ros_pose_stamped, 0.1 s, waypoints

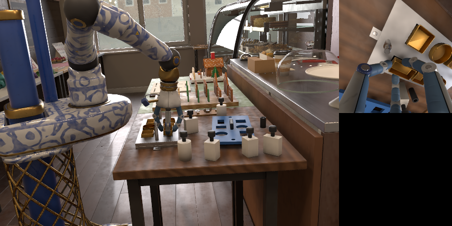R 276 -217 47, -5 11 -99, 47 88 7, 28, tips 0 -16 146, 21 12 146, -22 13 146. Base. Camera -184 -1176 411, 42 86 -27, 89 -46 -7
pose: {position: {x: 0.2756, y: -0.2166, z: 0.0470}, orientation: {x: -0.243, y: -0.968, z: -0.047, w: 0.038}}
gripper: {position: 0.0280}
thumb: {thumb_x: 0.0000, thumb_y: -0.0164, thumb_z: 0.1456}
index: {index_x: 0.0213, index_y: 0.0120, index_z: 0.1461}
middle: {middle_x: -0.0216, middle_y: 0.0126, middle_z: 0.1458}
base: {forward: 0.0000, left: 0.0000, turn_left: 0.000}

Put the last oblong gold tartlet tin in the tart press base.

pose: {position: {x: 0.2771, y: -0.2190, z: 0.0411}, orientation: {x: -0.237, y: -0.970, z: -0.045, w: 0.037}}
gripper: {position: 0.0141}
thumb: {thumb_x: 0.0000, thumb_y: -0.0108, thumb_z: 0.1432}
index: {index_x: 0.0063, index_y: 0.0080, index_z: 0.1401}
middle: {middle_x: -0.0077, middle_y: 0.0086, middle_z: 0.1408}
base: {forward: 0.0000, left: -0.0003, turn_left: 0.000}
